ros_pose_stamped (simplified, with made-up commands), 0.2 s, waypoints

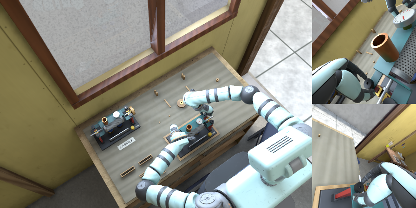R 439 -127 153, 0 0 -100, -72 -70 0, 16, tips 13 19 104, 13 59 105, 6 36 62. L 443 88 152, -1 -1 -100, -96 29 1, 16, tips 13 -20 104, 13 -60 106, 5 -37 62. Base. Camera 50 435 1609, 37 -22 -90, -56 -83 -3
right_pose: {position: {x: 0.4395, y: -0.1273, z: 0.1534}, orientation: {x: -0.922, y: 0.388, z: 0.001, w: 0.002}}
right_gripper: {position: 0.0157}
right_thumb: {thumb_x: 0.0126, thumb_y: 0.0194, thumb_z: 0.1045}
right_index: {index_x: 0.0134, index_y: 0.0588, index_z: 0.1054}
right_middle: {middle_x: 0.0055, middle_y: 0.0364, middle_z: 0.0619}
left_pose: {position: {x: 0.4431, y: 0.0883, z: 0.1524}, orientation: {x: 0.598, y: -0.802, z: 0.002, w: 0.007}}
left_gripper: {position: 0.0162}
left_thumb: {thumb_x: 0.0127, thumb_y: -0.0195, thumb_z: 0.1042}
left_index: {index_x: 0.0128, index_y: -0.0596, index_z: 0.1059}
left_middle: {middle_x: 0.0048, middle_y: -0.0370, middle_z: 0.0622}
base: {forward: 0.0000, left: 0.0000, turn_left: 0.000}

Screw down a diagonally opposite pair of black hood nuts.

right_pose: {position: {x: 0.4395, y: -0.1281, z: 0.1524}, orientation: {x: -0.950, y: 0.312, z: -0.001, w: 0.000}}
right_gripper: {position: 0.0164}
right_thumb: {thumb_x: 0.0118, thumb_y: 0.0199, thumb_z: 0.1045}
right_index: {index_x: 0.0134, index_y: 0.0587, index_z: 0.1054}
right_middle: {middle_x: 0.0055, middle_y: 0.0362, middle_z: 0.0614}
left_pose: {position: {x: 0.4434, y: 0.0878, z: 0.1518}, orientation: {x: 0.666, y: -0.746, z: -0.001, w: 0.002}}
left_gripper: {position: 0.0160}
left_thumb: {thumb_x: 0.0112, thumb_y: -0.0198, thumb_z: 0.1043}
left_index: {index_x: 0.0127, index_y: -0.0595, index_z: 0.1058}
left_middle: {middle_x: 0.0057, middle_y: -0.0371, middle_z: 0.0617}
base: {forward: 0.0002, left: 0.0002, turn_left: -0.001}
